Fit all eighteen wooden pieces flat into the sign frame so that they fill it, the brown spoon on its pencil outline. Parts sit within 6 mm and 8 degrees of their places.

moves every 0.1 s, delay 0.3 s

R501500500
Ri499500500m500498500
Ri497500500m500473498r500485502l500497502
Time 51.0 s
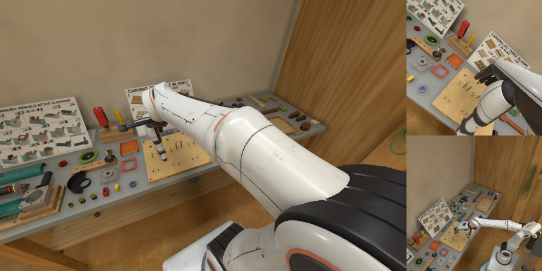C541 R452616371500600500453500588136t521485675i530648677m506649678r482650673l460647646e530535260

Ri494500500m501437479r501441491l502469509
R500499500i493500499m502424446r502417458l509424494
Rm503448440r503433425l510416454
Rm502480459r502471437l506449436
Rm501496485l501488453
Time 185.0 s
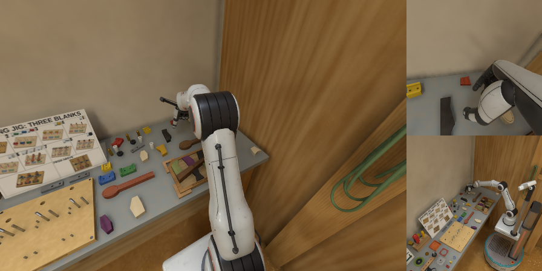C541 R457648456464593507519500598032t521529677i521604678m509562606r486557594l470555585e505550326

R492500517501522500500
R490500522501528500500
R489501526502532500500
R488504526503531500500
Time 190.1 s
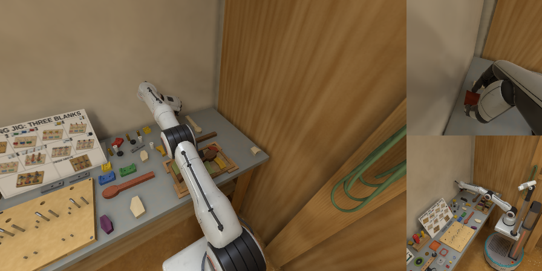C541 R448646480484591538592499540022t522537677i522597678m509563592r486560582l469559574e479590348

hold
hold
B499500500
B498499500
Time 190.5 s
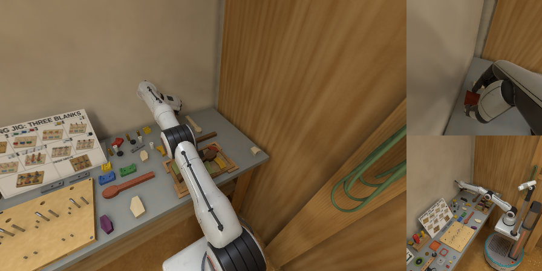C541 R448646480485591538592499540022t522536677i521597678m509563594r486559584l470557576e479591348

B497498500
B496498500
B495497500
B494497500
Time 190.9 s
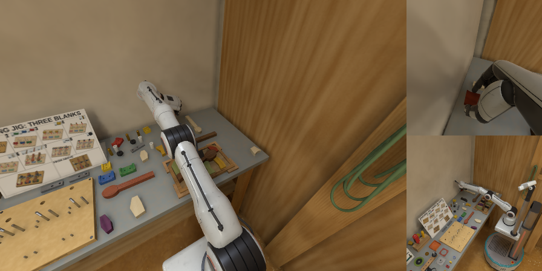C541 R448646480485591538592499540022t522536677i521597678m509563594r486559584l470557576e479591348

B494496500
B493496501
B492496501
B492496500
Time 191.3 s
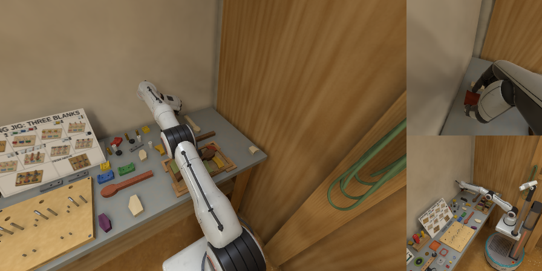C541 R448646480485591538592499540022t522536677i521597678m509563594r486559584l470557576e479591348

B491495500
B491495500
B491495500
B491495501
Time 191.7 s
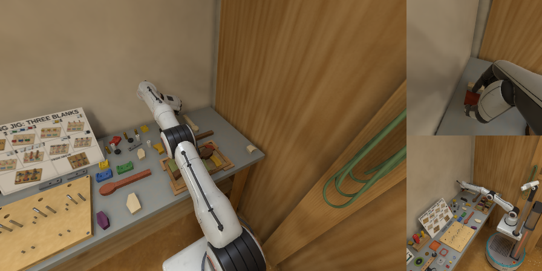C541 R448646480485591538592499540022t522536677i521597678m509563594r486559584l470557576e479591347

B490495501
B490495500
R501498499 B491495500
B492495500
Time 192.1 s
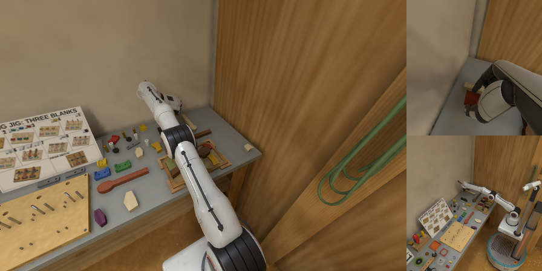C541 R448646480485591538592499540022t522536677i521597678m509563594r486559584l470557576e479591347

B492495500
B492496500
B493496501
B494497501
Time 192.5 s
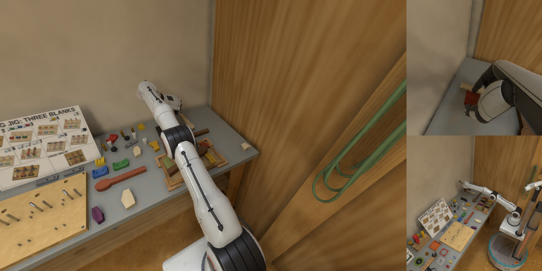C541 R448646480484591538592499540022t522536677i521597678m509563594r486559584l470557576e479591348

B494497500
B495498500
B496498500
hold
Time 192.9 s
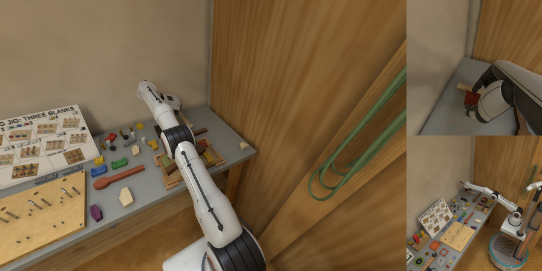C541 R448646480485591538592499540022t522536677i521597678m509563594r486559584l470557576e479591348

B498499500
hold
hold
hold
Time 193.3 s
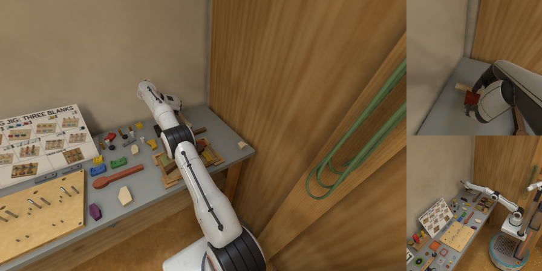C541 R448646480484591538592499540022t522536677i521597678m509563594r486559584l470557576e479591348

hold
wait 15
R502499495
R502499489
R503498480500499500500
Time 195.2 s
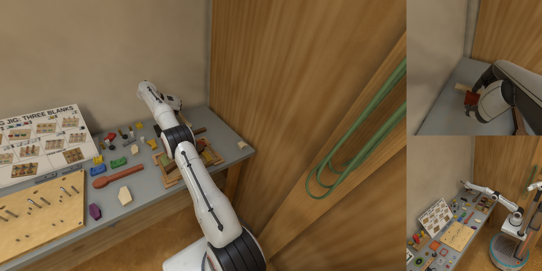C541 R448646480484591538592499540022t522536677i521597678m509563594r486559584l470557576e479591348

R505498473500498500500t500506499i501493499
R506498466500498500500t500507499i501492498m500500499r499500498l500501499
R507498459500498500500t500508499i501491498m500501497r499501497l500501498
R507499454499498500500t500510498i501490498r500501497l500501497
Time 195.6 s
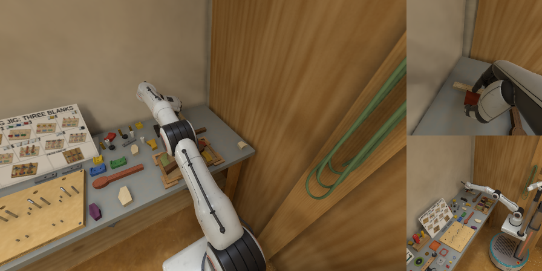C541 R449646475484591538591499541022t522536677i521597678m509563594r486559584l470557576e482576341

R509499448499498500500t501512498i501490498m500501497r500501497l500501498
R509500445499498499500
R510500440498497499500m500500498r500501498l500501499
R510500438498497500500
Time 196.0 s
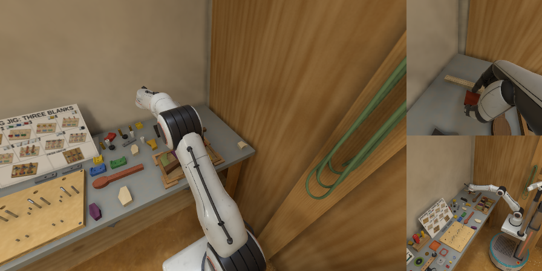C541 R451645457482591538590499544022t521536677i521596678m509564591r486560581l469558574e487557327

R511499436498497500500
R511500436498497499500
R510500436498497499500
R510500437498497499500
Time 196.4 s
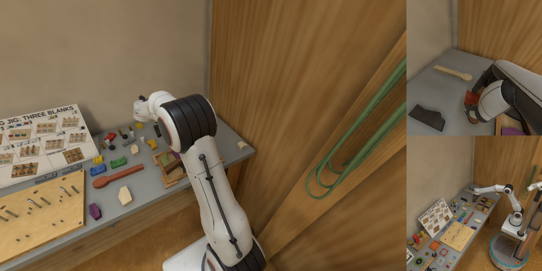C541 R455645431480591538588499548022t522537677i521596678m509564589r486561580l468560572e495543308

R510500437498497500500
R510500436498497500500
R510501437498497499500
R510503439498497499500
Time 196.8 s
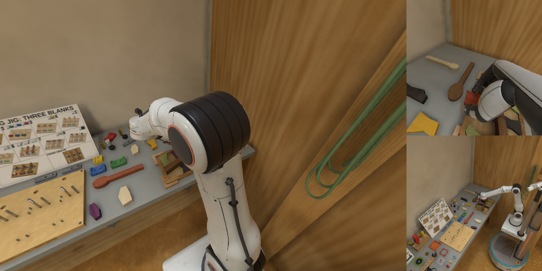C541 R458645403479591536585499553022t522537677i521596678m509564589r486561580l468560572e506535290

R509508444498497500500
R508513452498497500500
R505517469
R502518486
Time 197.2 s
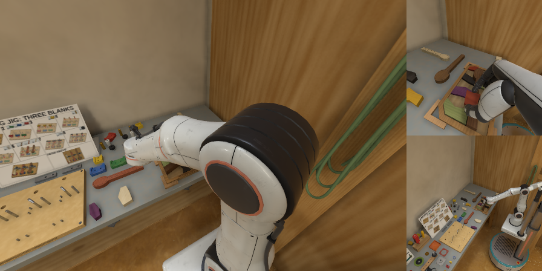C541 R462646377477590536583499556022t522537677i521596678m509564589r486561580l468560572e519533276

R500519497
R500518500t501509498i501491498
R501513500t501508498i501492498
R501508500t501509498i502491498
